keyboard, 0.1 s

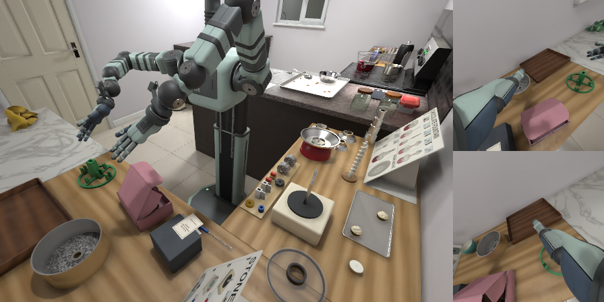R -485 409 697, 49 40 -77, -85 42 -32, 24, tips 47 87 62, 22 118 84, 4 129 86, -15 122 82. L -257 352 535, -26 85 47, 70 -17 69, 25, tips 47 -87 63, 22 -121 81, 4 -129 86, -15 -122 82. Base. Camera 651, 1 58 81, 100 -2 0

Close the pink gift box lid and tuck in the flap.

R> x1 L> z14 thumb 6 24 15 index -2 11 8 middle 0 8 7 ring 1 6 6
